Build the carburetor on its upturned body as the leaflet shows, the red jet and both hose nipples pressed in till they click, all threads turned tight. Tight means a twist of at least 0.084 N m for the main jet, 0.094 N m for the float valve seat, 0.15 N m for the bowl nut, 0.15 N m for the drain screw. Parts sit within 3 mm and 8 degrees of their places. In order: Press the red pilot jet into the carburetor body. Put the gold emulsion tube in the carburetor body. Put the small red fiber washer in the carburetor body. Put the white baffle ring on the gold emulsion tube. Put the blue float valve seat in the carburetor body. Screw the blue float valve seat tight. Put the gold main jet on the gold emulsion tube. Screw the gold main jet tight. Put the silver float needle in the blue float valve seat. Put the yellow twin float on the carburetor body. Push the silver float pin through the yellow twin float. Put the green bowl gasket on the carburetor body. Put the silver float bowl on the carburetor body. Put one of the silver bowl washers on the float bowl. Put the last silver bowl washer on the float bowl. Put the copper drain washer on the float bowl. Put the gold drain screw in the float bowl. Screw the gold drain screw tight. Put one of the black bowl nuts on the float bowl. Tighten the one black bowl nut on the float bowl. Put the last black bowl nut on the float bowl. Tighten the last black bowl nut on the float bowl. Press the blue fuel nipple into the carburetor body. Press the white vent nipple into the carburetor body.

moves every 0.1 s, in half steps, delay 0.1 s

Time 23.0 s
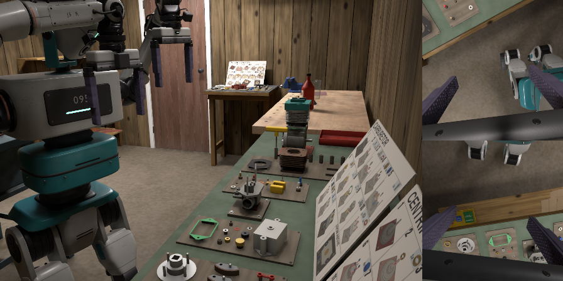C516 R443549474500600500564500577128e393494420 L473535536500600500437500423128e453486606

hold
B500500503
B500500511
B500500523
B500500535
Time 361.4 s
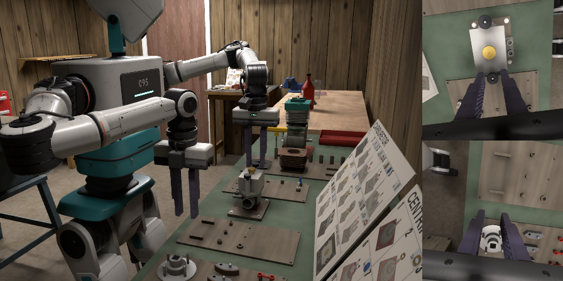C516 R487600436501600500593499464029e429541389 L535593494500600500403500526029e529514568

hold
hold
hold
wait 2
L500500500500546500490
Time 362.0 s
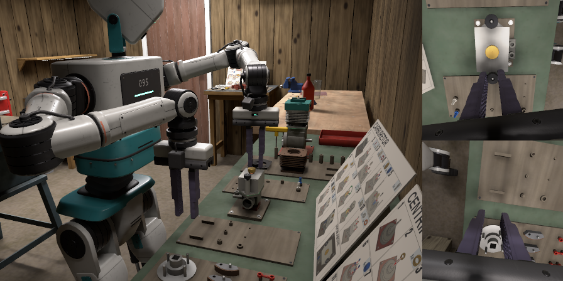C516 R487600436500600500593499464029e429541389 L535593494500600500403500524019e529514568

L500500500500592500500
L500500500500608500500
L500500500500610500500
L500500500500610500500
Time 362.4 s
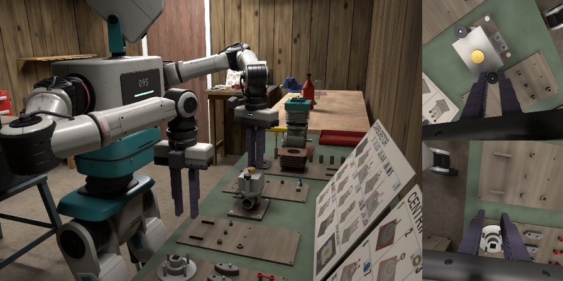C516 R487600436501600500593499464029e429541389 L535593494500600500445500584019e529517569

L500500500500610500500
L500500500500610500500
L501500499500610500500
L501500499500610500500e500502500
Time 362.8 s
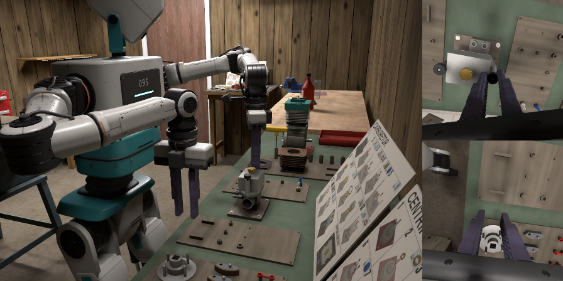C516 R487600436501600500593499464029e429541389 L535593495500600500525500597019e530520569

L501500499500608500500
L501500499500608500500
L501500499500610500500
L501500499500610500500
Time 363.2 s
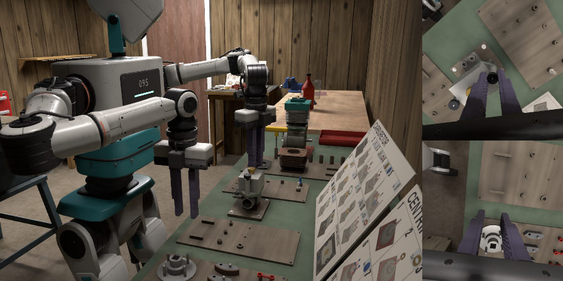C516 R487600436501600500593499464029e429541389 L535593495500600500588500548019e530521569

L501500499500610500500
L501500499500610500500
L500500497500610500500
L500500497500610500500
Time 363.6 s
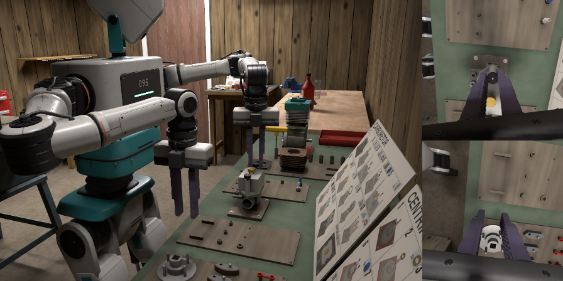C516 R487600436501600500593499464029e429541389 L535593495500600500594500467019e531523569

L500500497500610500500e500500500
L499500499500610500500
L499500499500610500500
L499500499500610500500
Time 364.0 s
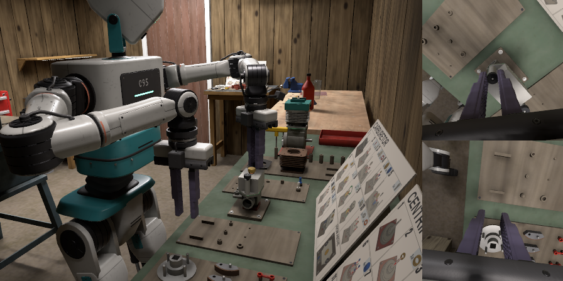C516 R487600436501600500593499464029e429541389 L535593495500600500540500408019e531524570

L499500499500610500500
L499500499500610500500
L499500499500610500500
L499500499500610500500
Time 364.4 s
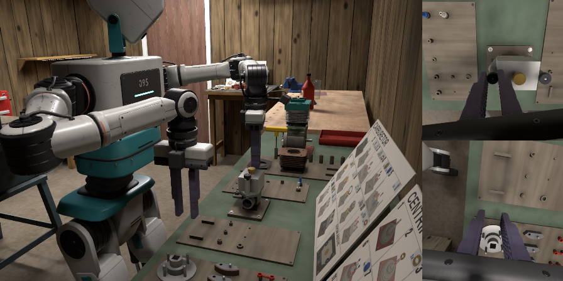C516 R487600436500600500593499464029e429541389 L535593494500600500459500409019e531526570

L500500500500610500500
L500500500500610500500
L500500500500602500500e500496497
L500500500500562500500
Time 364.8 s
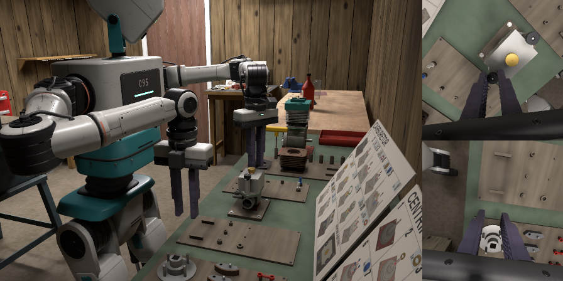C516 R487600436501600500593499464029e429541389 L535593494500600500406500466019e531527570

L500500500500522500500
hold
hold
L500500500500498500510
L500500500500490500500
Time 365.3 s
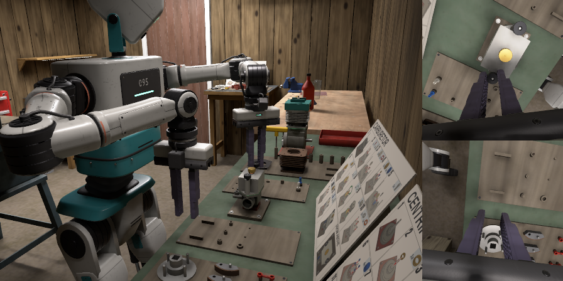C516 R487600436500600500593499464029e429541389 L535593494500600500403500476019e531527570

L500500500500456500500
L500500500500418500500
L500500500500402500500
L500500500500400500500
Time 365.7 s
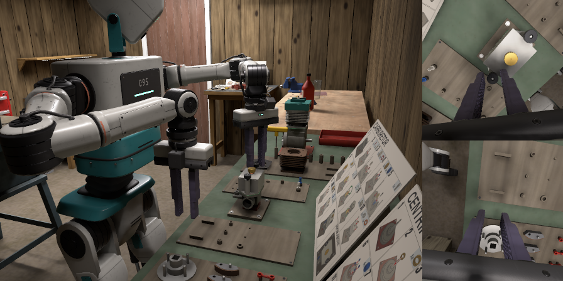C516 R487600436501600500593499464029e429541389 L535593494500600500421500438029e531526570

L500500500500398500500
L500500500500398500500
L500500500500398500500
L500500500500398500500e499490499
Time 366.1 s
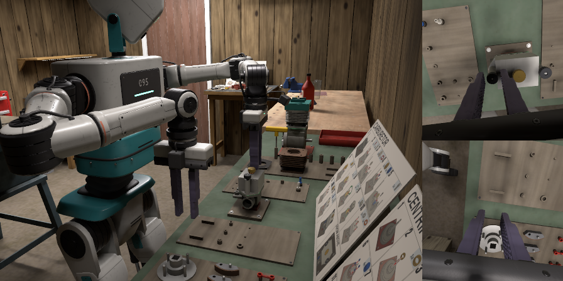C516 R487600436501600500593499464029e429541389 L535593494500600500486500401029e531526569

L500500500499398501500
L500498500499398501500
L500500500500398500500
L500500500500398500500
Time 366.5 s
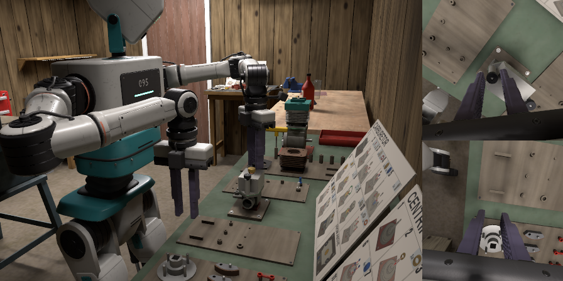C516 R487600436500600500593499464029e429541389 L535593494500600500559500419029e531524569

L500500500500398500500
L500500500500398500500e499490501
L500500500500398500500
L500500500500400500500
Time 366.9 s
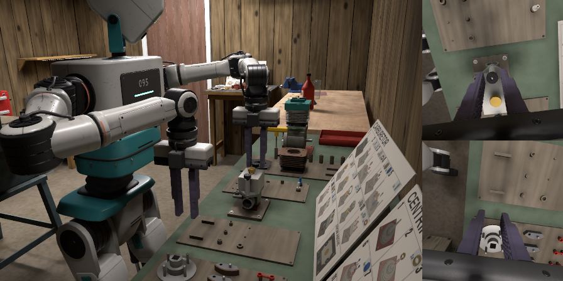C516 R487600436501600500593499464029e429541389 L535593494500600500599500483029e531522569

L500500500500400500500
L500500500500398500500
L500500500499398499500e499488501
L500500500499398499500
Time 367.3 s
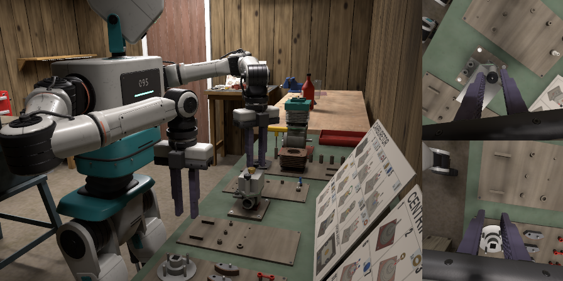C516 R487600436501600500593499464029e429541389 L535593494500600500583500556029e530521569

L499500501500398500500
L500500500500398500500
L501500499500398500500
L500500500500406500483e497486497
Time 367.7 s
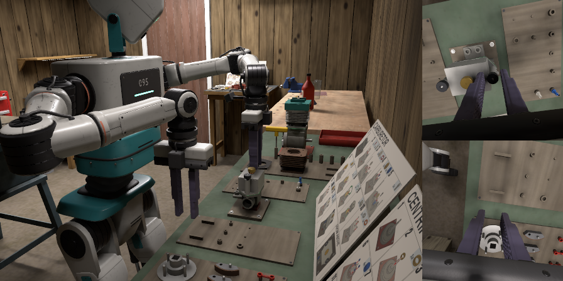C516 R487601436500600500593499464029e429541389 L535593494500600500520500598029e530519569

L500500500500440500500
L500498500500476500500
L500500500
hold
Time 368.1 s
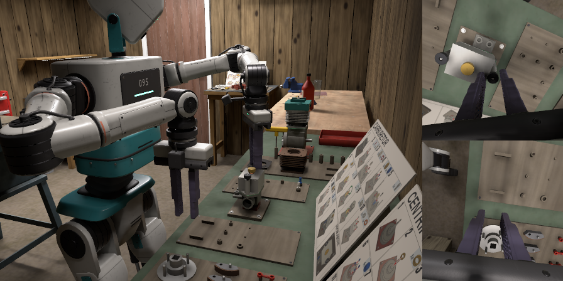C516 R487600436500600500593499464029e429541389 L535593495500600500483500598019e530518569

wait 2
L500500500500502500490
hold
L500500500500500500500
hold
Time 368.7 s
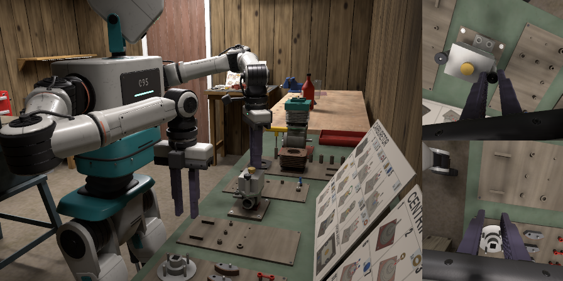C516 R487600436501600500593499464029e429541389 L535593494500600500484500599019e530518569

L500500500500522500500
L500500500500562500500
L500500500500588500500
L500500500500596500500
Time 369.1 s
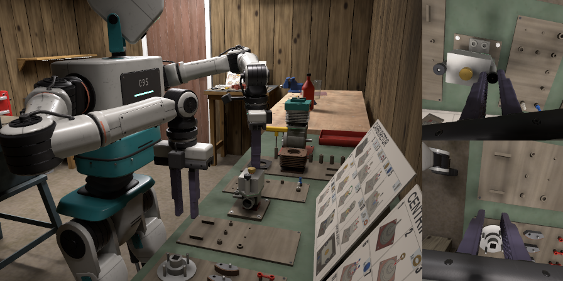C516 R487600436501600500593499464029e429541389 L535593494500600500523500597019e530519569

L500500500500598500500
L500500500500600500500
L500500500500600500500
L500500500500598500500
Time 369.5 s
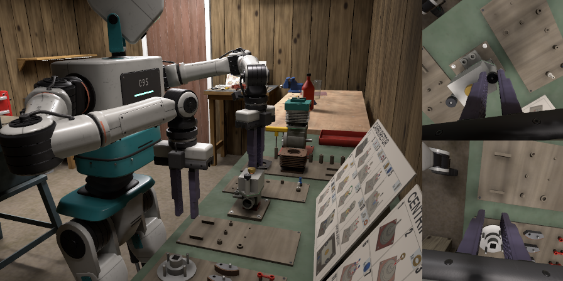C516 R487600436501600500593499464029e429541389 L535593494500600500583500556019e530521569

L500500500500598500500
L500500500500600500500e500502497
L500500500500600500500
L500500500500598500500
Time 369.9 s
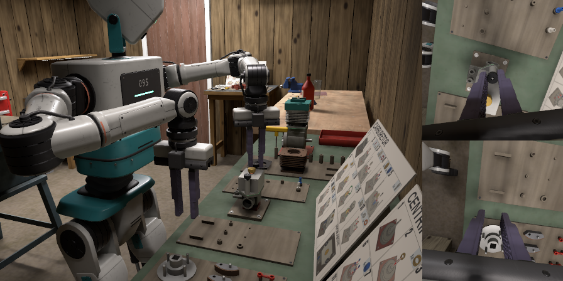C516 R487601436500600500593500464029e429541389 L535593494500600500599500485019e531523570

L500500500500598500500
L500500500500600500500
L500500500500600500500
L500500500500600500500
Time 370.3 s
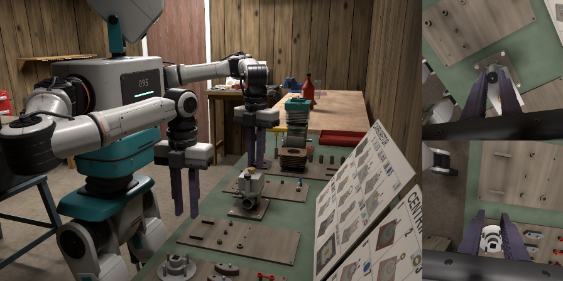C516 R487600436501600500593499464029e429541389 L535593494500600500563500422019e531525570

L500500500500600500500
L500500500500600500500e500498497
L500500500500578500500
L500500500500538500500
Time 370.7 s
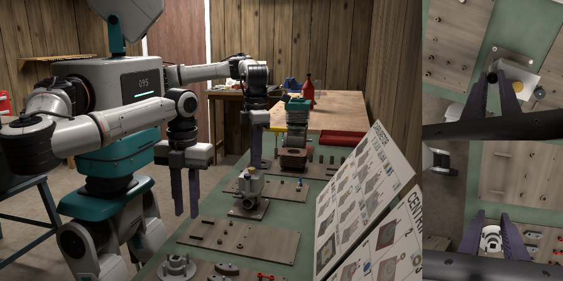C516 R487600436501600500593499464029e429541389 L535593494500600500500500400018e531525570

hold
hold
L500500500500528500500
L500500500500550500500
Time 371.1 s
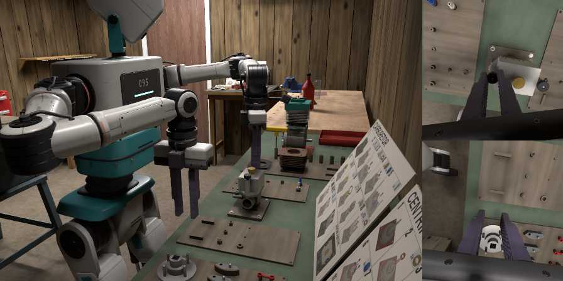C516 R487600436501600500593499464029e429541389 L535593495500600500488500401017e531525570

L500500500500538500500
hold
hold
L500500500500528500500
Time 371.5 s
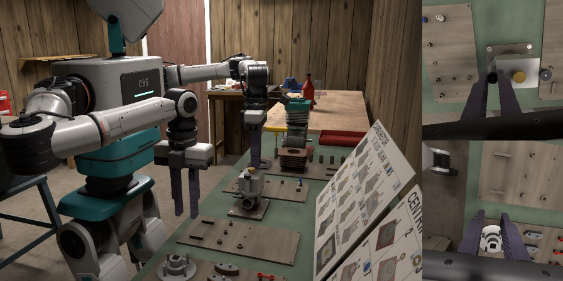C516 R487600436501600500593499464029e429541389 L535593494499600500472500404017e531526570

L500500500500550500500
L500500500500538500500
hold
hold
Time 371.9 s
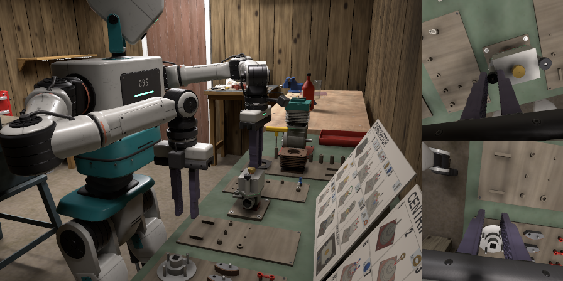C516 R487600436501600500593499464029e429541389 L535593494499600500450500413018e531526569

L500500500500530500500
L500500500500552500500
L500500500500540500500
hold
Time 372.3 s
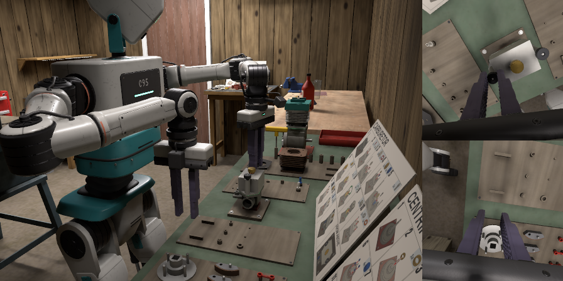C516 R487600436501600500593499464029e429541389 L535593494499600500431500427018e531527569

hold
hold
L500500500499530499500
L500500500499552499500
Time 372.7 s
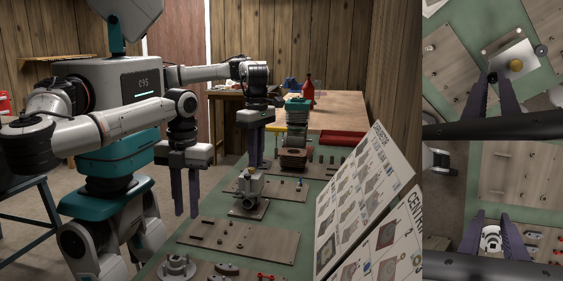C516 R487600436501600500593499464029e429541389 L535593494500600500425500434018e531527570

L500500500500540500500
hold
hold
hold
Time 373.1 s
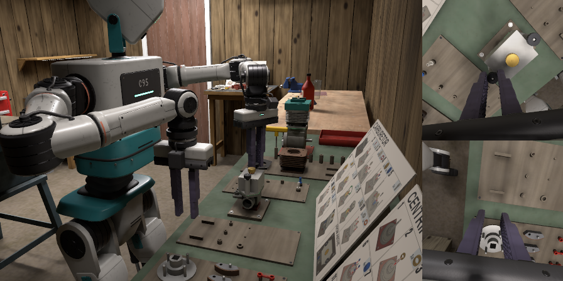C516 R487600436501600500593499464029e429541389 L535593494500600500415500448019e531527570

L500500500500502500510
hold
hold
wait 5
L500480500500498500500
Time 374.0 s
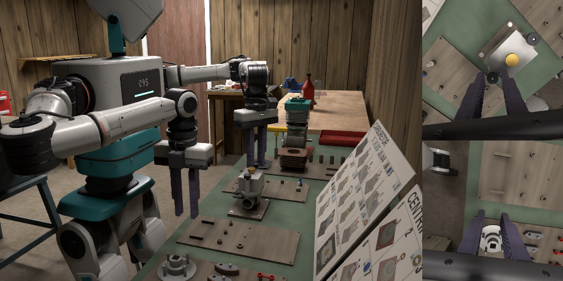C516 R487600436501600500593499464029e429541389 L535593494500600500414500448029e531527570

L506462503500492500497
L523462513501466499500
L539476526500438500500
L550488531500422500500e499486524
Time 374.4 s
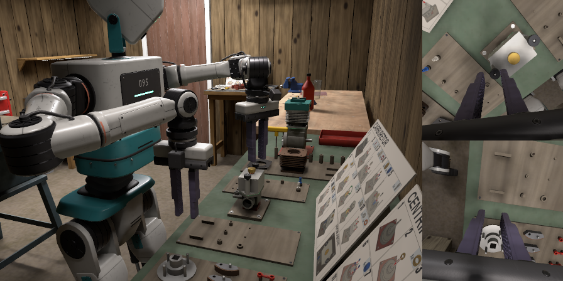C516 R487600436501600500593499464029e429541389 L538586496500600500425500434026e531524572

L555498535500416500500
L555500535500414500500
L553500534500416500497
L553500534500416500500
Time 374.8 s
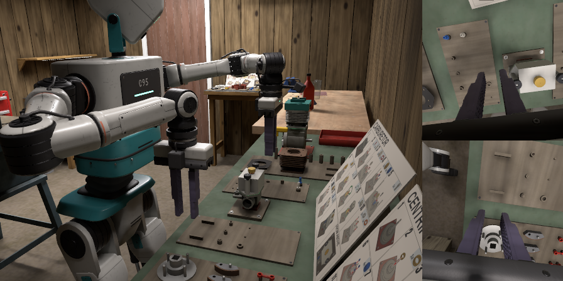C516 R487600436501600500593499464029e429541389 L550585504500600500479500402023e531523577

L555500535500414500500
L555500535500416500500
L555502535501416499497
L555504532501416499500
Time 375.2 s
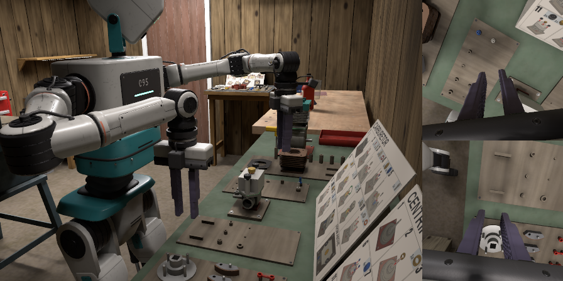C516 R487600436501600500593499464029e429541389 L562585512499600500542500409020e531523580

L555510532500416500500
L552530532499418499500e502504504
L546552530500428497500e503516503
L529570519501454499500
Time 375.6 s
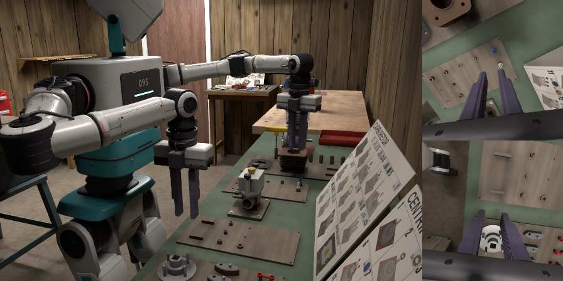C516 R487601436501600500593499464029e429541389 L573590519500600500587500451020e531525581

L513582507500482500500
L503570500499496499500
L499548499
L500522500
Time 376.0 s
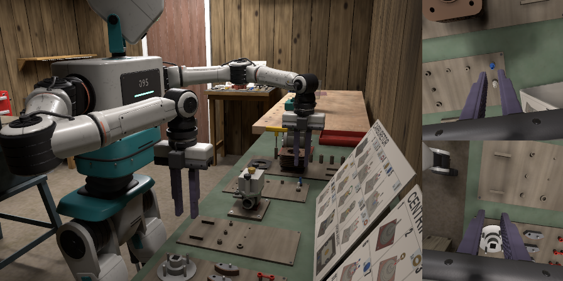C516 R487600436501600500593499464029e429541389 L576605520500600500593500464020e531532580

hold
hold
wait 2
L500518500
L500536500
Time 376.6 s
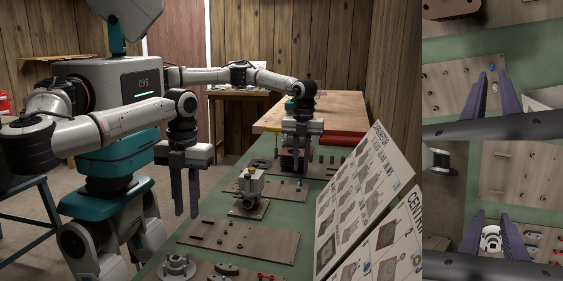C516 R487600436501600500593499464029e429541389 L576607520500600500593500464020e531533581

L500538500
L500530500
L500526500
L500524500
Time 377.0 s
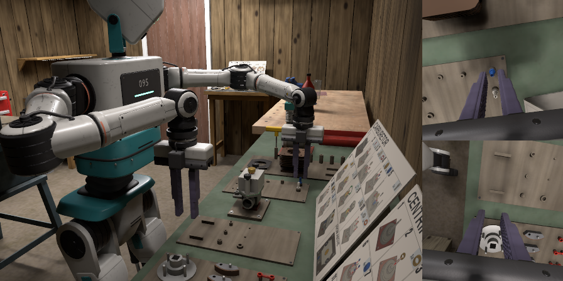C516 R487600436501600500593499464029e429541389 L576615521500600500593500464020e531536580

L500514500
hold
hold
L500500500500500500480
